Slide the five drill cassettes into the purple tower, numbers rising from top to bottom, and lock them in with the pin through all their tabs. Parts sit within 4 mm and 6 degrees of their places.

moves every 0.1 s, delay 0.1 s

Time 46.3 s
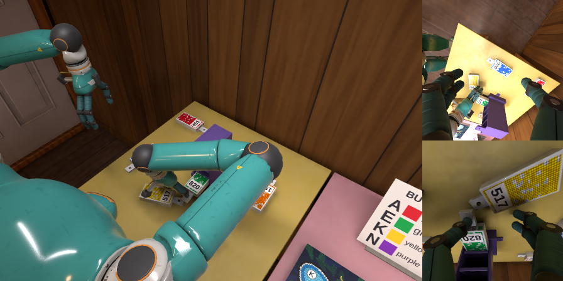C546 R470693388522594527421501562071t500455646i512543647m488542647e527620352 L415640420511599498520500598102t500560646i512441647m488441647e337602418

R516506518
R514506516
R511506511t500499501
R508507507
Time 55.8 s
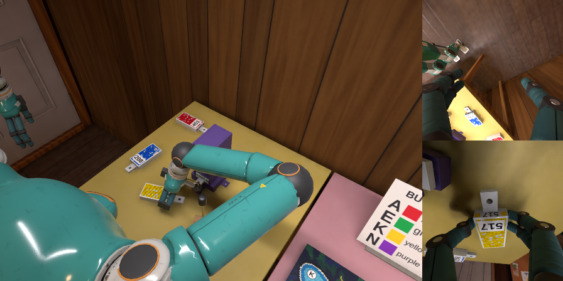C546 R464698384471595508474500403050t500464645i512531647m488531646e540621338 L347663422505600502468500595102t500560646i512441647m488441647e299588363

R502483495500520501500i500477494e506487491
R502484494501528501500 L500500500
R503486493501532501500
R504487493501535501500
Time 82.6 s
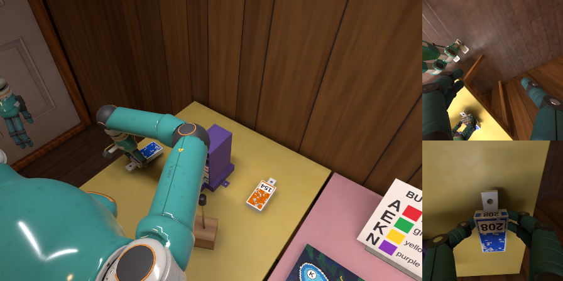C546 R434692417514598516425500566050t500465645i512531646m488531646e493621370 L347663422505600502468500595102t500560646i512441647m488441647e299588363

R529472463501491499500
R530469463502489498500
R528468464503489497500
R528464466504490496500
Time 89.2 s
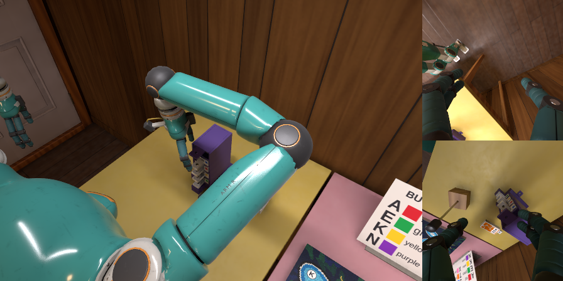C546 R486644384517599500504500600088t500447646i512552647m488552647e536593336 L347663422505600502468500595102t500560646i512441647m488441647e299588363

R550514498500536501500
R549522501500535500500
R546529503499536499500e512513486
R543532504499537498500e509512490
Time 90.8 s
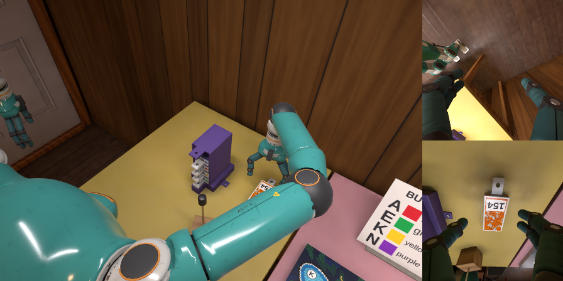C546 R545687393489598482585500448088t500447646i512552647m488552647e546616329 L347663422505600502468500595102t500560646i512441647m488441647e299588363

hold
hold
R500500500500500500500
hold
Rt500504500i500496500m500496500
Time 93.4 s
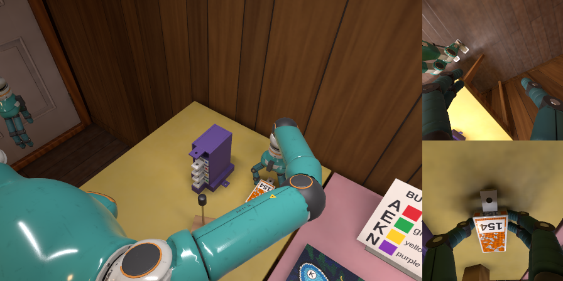C546 R546699393488598483581500442050t500464645i512530646m488531646e545623331 L347663422505600502468500595102t500560646i512441647m488441647e299588363

R495487499500494500500
R490486497500486500500
R485483494501477500500
R480479491501470500500e503482492
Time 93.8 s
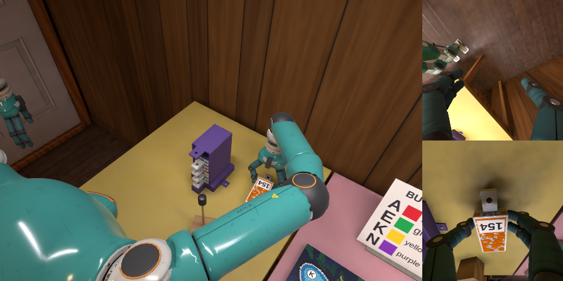C546 R543694392491598482589500454050t500464645i512530646m488531646e546620330 L347663422505600502468500595102t500560646i512441647m488441647e299588363

R476475488502465500500
R473471486503464500500
R470467484505466501500
R467463483506469502500
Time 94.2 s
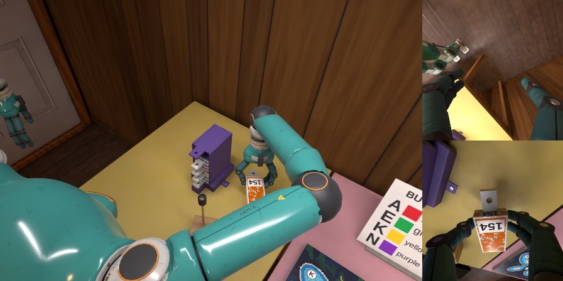C546 R533682387501599484600500504050t500464645i512530646m488531646e548612325 L347663422505600502468500595102t500560646i512441647m488441647e299588363

R465462483506472502500
R465462483506475503500
R464462483505476503500e500481486
R463464484504475503500e499481489
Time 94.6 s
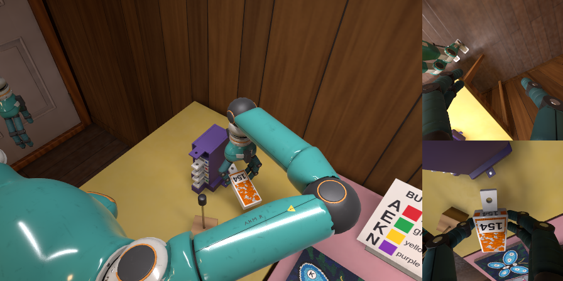C546 R518666379503600495590500544050t500464645i512530646m488531646e550604316 L347663422505600502468500595102t500560646i512441647m488441647e299588363

R460468486503471504500e497485497
R459472487501468503500e496488504
R461480489500466501500e493491513
R463489491499464500500e492494519
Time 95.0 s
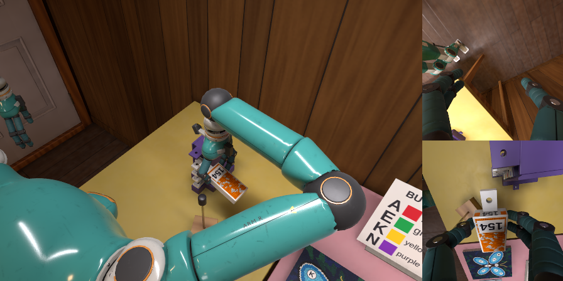C546 R499652372501600501557499582050t500464645i512530646m488531646e548596316 L347663422505600502468500595102t500560646i512441647m488441647e299588363

R467498494498464498500
R471504497498465496500
R474508499498464495500
R477511500499464494500
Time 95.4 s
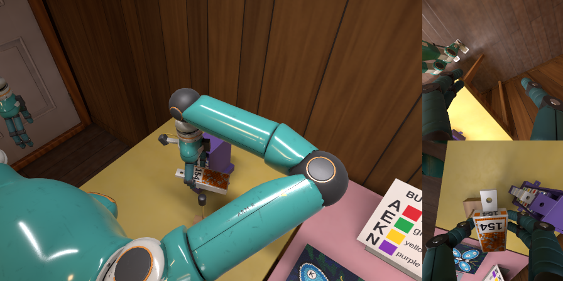C546 R486653370507600500506500600050t500464645i512530646m488531646e543597327 L347663422505600502468500595102t500560646i512441647m488441647e299589363

R479513501500464494500
R480514502501464494500e487504523
R482513504502465495500e488503519
R484512505503466495500
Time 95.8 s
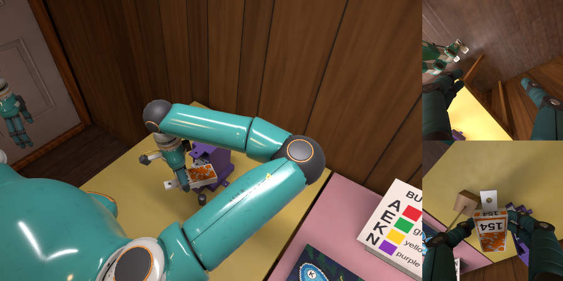C546 R477659372514599507454500589050t500464645i512530646m488531646e537598337 L347663422505600502468500595102t500560646i512441647m488441647e299588363

R488510506503469497500
R492505507502475499500
R496501506501482499500
R498499505500489500500
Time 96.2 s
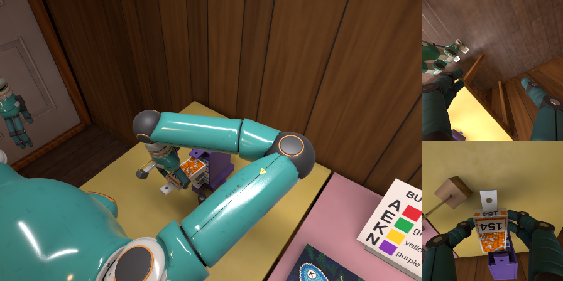C546 R474662374514598516424500565050t500464645i512530646m488531646e536601340 L347663422505600502468500595102t500560646i512441647m488441647e299588363

R499499503500495500500
hold
hold
R502497503502501500500
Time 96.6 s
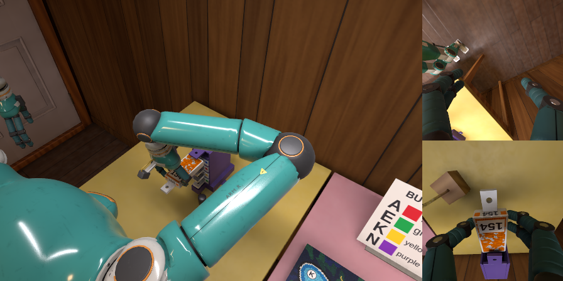C546 R473661375513598516421500562050t500464645i512530646m488531646e536601340 L347663422505600502468500595102t500560646i512441647m488441647e299588363

R503496507503501500500
R504496509503501500500
R506498510
R508499510
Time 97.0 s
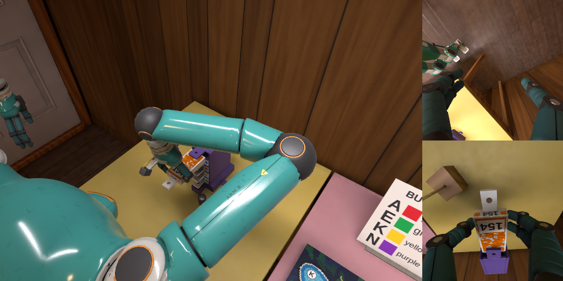C546 R475660378513597519422498563050t500464645i512530646m488531646e537601339 L347663422505600502468500595102t500560646i512441647m488441647e299588363

R509500510
R511500513
R513500516
R515500520
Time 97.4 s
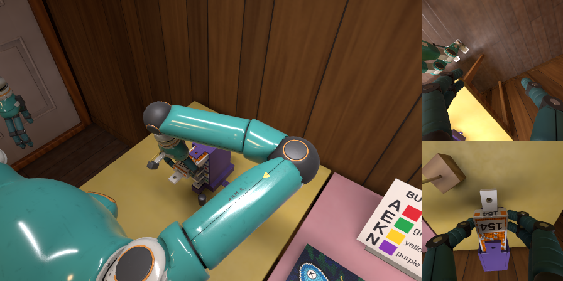C546 R479660383513597519422498563050t500464645i512530646m488531646e538602338 L347663422505600502468500595102t500560646i512441647m488441647e299588363

R516500521
R514500518e501499498
R510500512
R506500506
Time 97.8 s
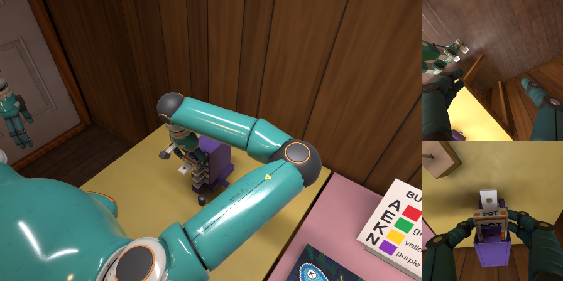C546 R485660392513597519422498563050t500464645i512530646m488531646e539603337 L347663422505600502468500595102t500560646i512441647m488441647e299588363

hold
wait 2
Rt500515497i500488497m500488497
R500501500t500499500i500499500m500499500
Rt500499500i500501500m500501500
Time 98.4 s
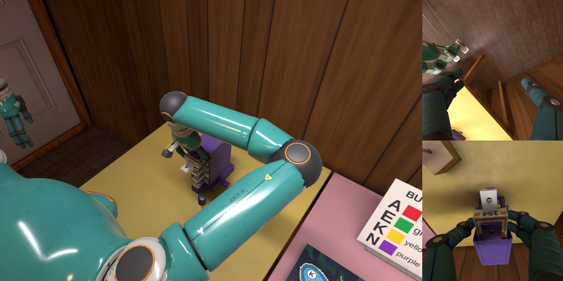C546 R486660392513597520422498563051t500463645i512531646m488531646e539603337 L347663422505600502468500595102t500560646i512441647m488441647e299588363

R499500499t500498500i500503500m500503500
R495500496t500497500i500504500m500504500
R489501491501500499500t500493500i500511500m500510500
R482502483502499497500t500493500
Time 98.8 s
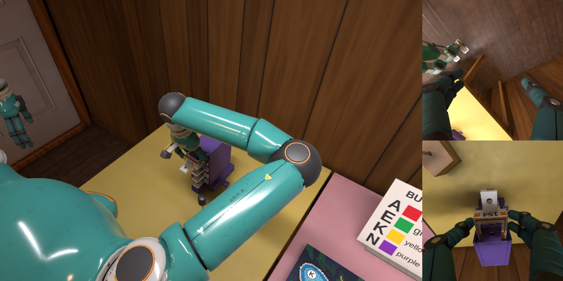C546 R485660391513597520422498563058t500459645i512534646m488535646e539603337 L347663422505600502468500595102t500560646i512441647m488441647e299588363

R476503479503499496500t500497500i500507500
R473504479503500496500
R474505484502500497500t500501500
R477504497502500498500t500501500
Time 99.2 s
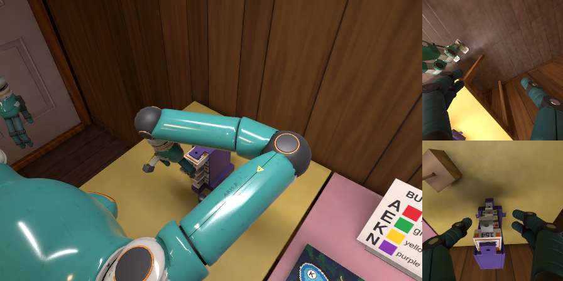C546 R475662383518595524422500562070t500455645i512542647m488542647e535602342 L347663422505600502468500595102t500560646i512441647m488441647e299588363

R482502510
R493501517
R506501519
R513500518
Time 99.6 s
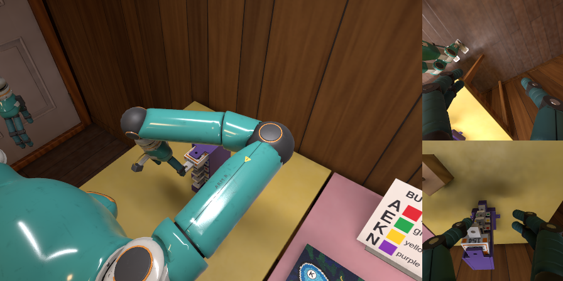C546 R470663388520595525422500562070t500455645i512543647m488542646e529602348 L347663422505600502468500595102t500560646i512441647m488441647e299588363

R514499517
R512499515e503498496
R509500512
R506499508
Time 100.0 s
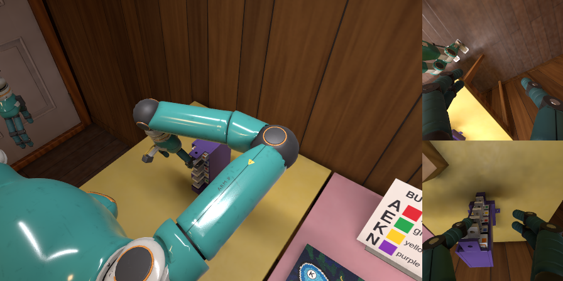C546 R474663394519595525422500562070t500455645i512543647m488542646e530603347 L347663422505600502468500595102t500560646i512441647m488441647e299588363

R504500505
R502500503
hold
hold
R498500497t500505500i500496500m500496500
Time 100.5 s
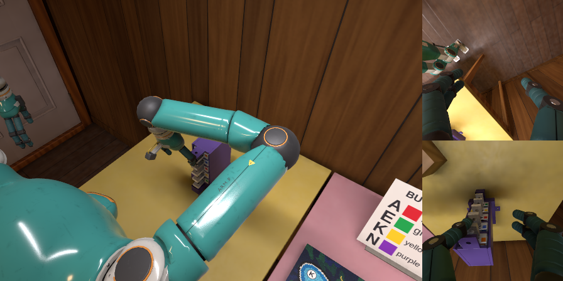C546 R476662395519595525422500562070t500455645i512543647m488542646e531603346 L347663422505600502468500595102t500560646i512441647m488441647e299588363

R495499493500499500500t500512500i500488500m500489500
R495496486498499501500t500508500i500493500m500494500
R498492480497500502500t500507499i500494499m500494499
R506483475494501504500t500502500i500497500m500497500
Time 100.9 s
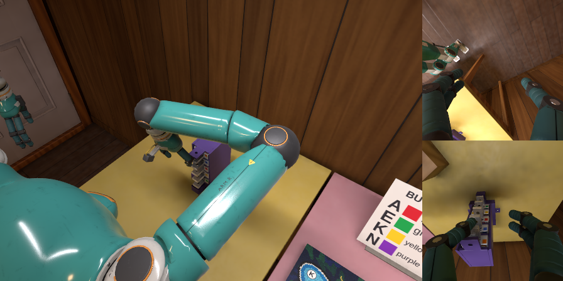C546 R474662392519595524421500562054t500464645i512535647m488535647e531602346 L347663422505600502468500595102t500560646i512441647m488441647e299588363

R514475471492501506500t500506500i500495500m500495500
R520471470491499507500t500516497i500487498m500488498
R523470469492497506500t500503500i500497500m500497500
R524471466494495504500t500497501i500502501m500502501
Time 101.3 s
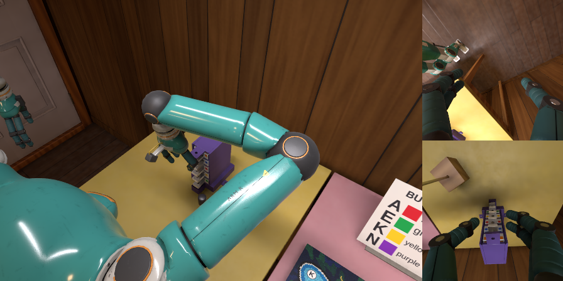C546 R480651379510599513421500561035t500475644i512526646m488527645e541597331 L347663422505600502468500595102t500560646i512441647m488441647e299588363

R523475464495495503500
R521481461495498503500t500496501
R520486460494501503500m500501500e512493456
R517494465494504503500
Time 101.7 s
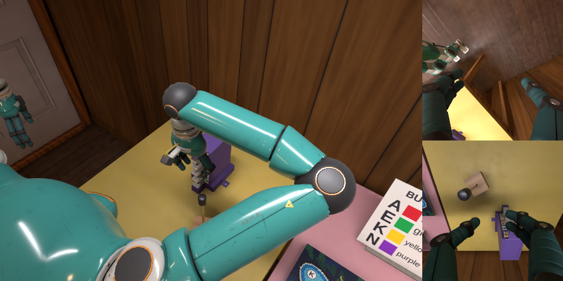C546 R490641362504600507418499557045t500468645i512530647m488531647e548594312 L347663422505600502468500595102t500560646i512441647m488441647e299588363

R513500472495505503500
R509504481496503502500
R506504489497502501500
R503502495499501501500
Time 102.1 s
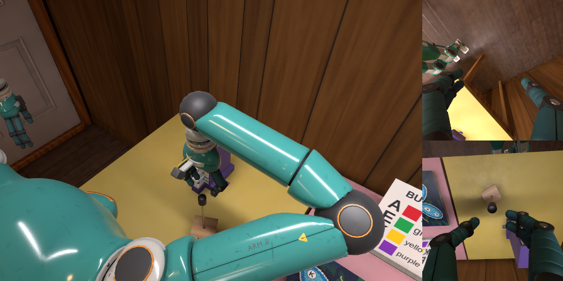C546 R495641352501600501421500561045t500468646i512530647m488531647e550594303 L347663422505600502468500595102t500560646i512441647m488441647e299588363

hold
hold
hold
R498504500t500505500i500494500m500495500
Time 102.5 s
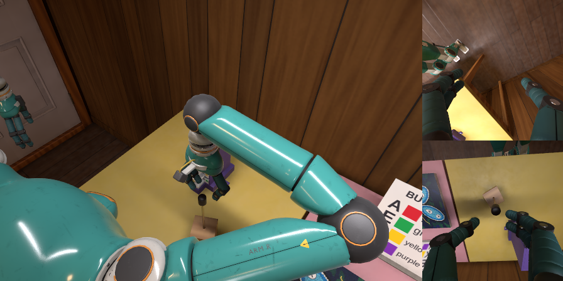C546 R496641351500600500421500562045t500468646i512530647m488531647e550595301 L347663422505600502468500595102t500560646i512441647m488441647e299588363

R496509499
R495514499t500505500i500494500m500495500
R495516500t500505500i500494500m500495500
R496517500t500505500i500494500m500495500
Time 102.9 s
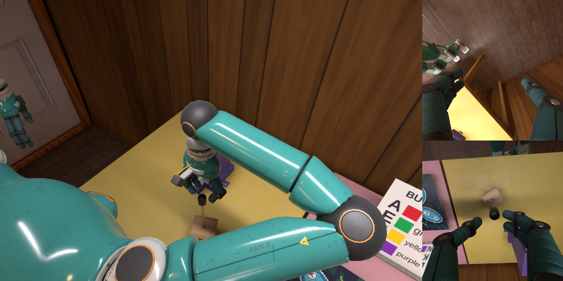C546 R494646351500600500421500562033t500474646i512524647m488525647e551597303 L347663422505600502468500595102t500560646i512441647m488441647e299588363

R498515500t500505500i500494500m500495500
R500510499t500505500i500494500m500495500
R500505499t500505500i500494500m500495500
R500502500t500505500i500494500m500495500
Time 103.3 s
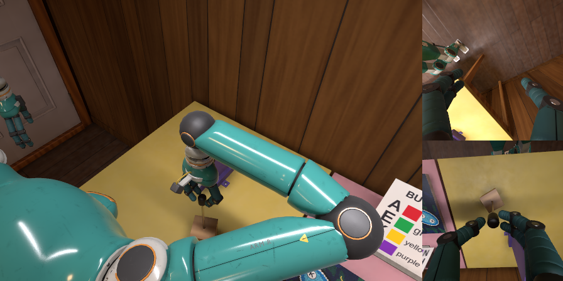C546 R493651351500600500421500562021t500480646i512517647m488519647e551598303 L347663422505600502468500595102t500560646i512441647m488441647e299588363

Rt500505500i500494500m500495500
Rt500505500i500494500m500495500
Rt500500499i500494500m500499500
Rt500503499i500497499m500497499
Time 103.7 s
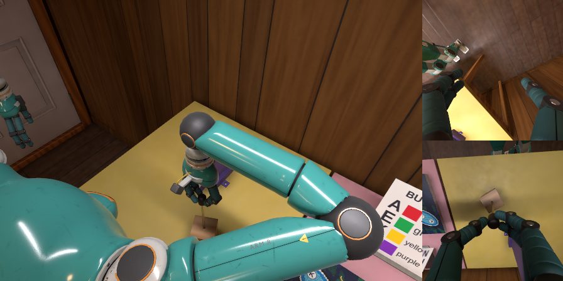C546 R493651351500600500421500562013t500483646i512511648m488516647e551599303 L347663422505600502468500595102t500560646i512441647m488441647e299588363

Rt500510496i500494497m500492497
Rt500514495i500493496m500490496
Ri500493496
R500499500i500493497
R500494500m500489496
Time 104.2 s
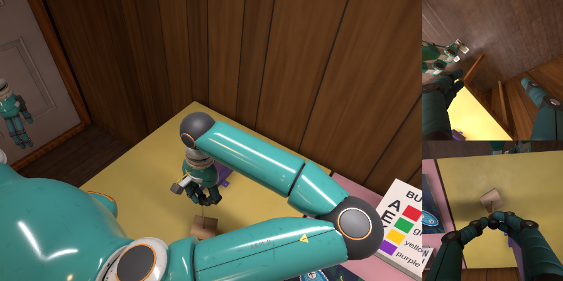C546 R493651351500600500421500562010t500485645i512509646m488516647e551599303 L347663422505600502468500595102t500560646i512441647m488441647e299588363

R500488500
R500482500
R500477500499500500500
R500473501
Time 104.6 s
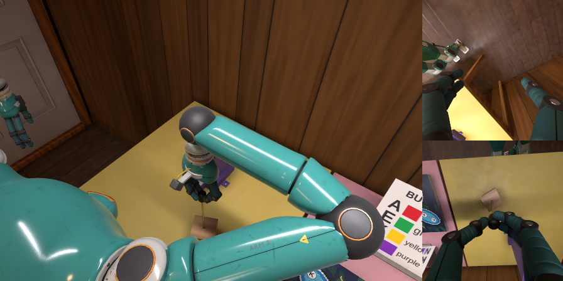C546 R493645351500600500421500562010t500485645i512509646m488516647e550596303 L347663422505600502468500595102t500560646i512441647m488441647e299588363

R500471503e496487501
R500470510
R499470519500499500500
R499469529499497500500
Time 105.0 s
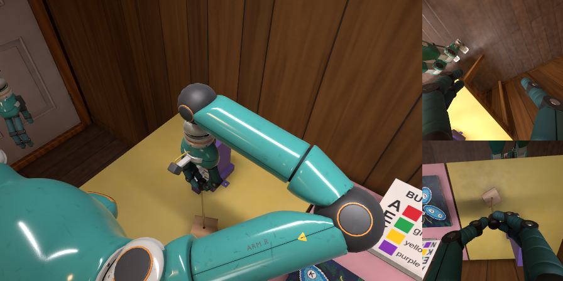C546 R493633353500600500421500562010t500485645i512509646m488516647e548591307 L347663422505600502468500595102t500560646i512441647m488441647e299588363

R499468536499497501500
R498467538499498501500t500512495m500488496e483484531
R497466537499499500500t500513494i500493497m500487495e478473524
R495463534t500515494i500491497m500486495e474466518
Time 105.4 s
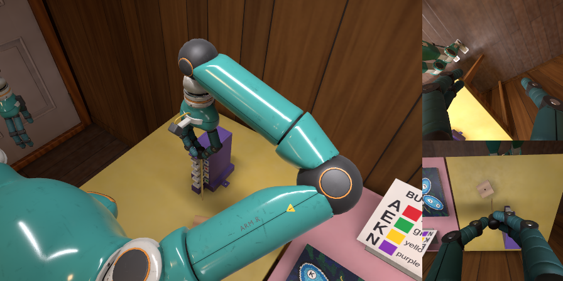C546 R492619368498600498419500559010t500485645i512509646m488516647e541584320 L347663422505600502468500595102t500560646i512441647m488441647e299588363

R494462532500502500500t500515493i500491496m500485494e472467516
R493467531501503500500e472471515
R493473531502503499500i500492497e473478517
R495485530502502498500e479489519
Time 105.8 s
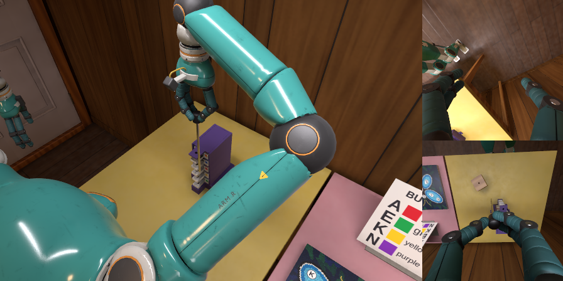C546 R489603382498600497420500561009t500486645i512508646m488516647e529571327 L347663422505600502468500595102t500560646i512441647m488441647e299588363

R496497528502501498500e484497519
R497502521t500513495i500494498m500486495
R499504513t500511495i500496498m500488495
R500501506t500510496
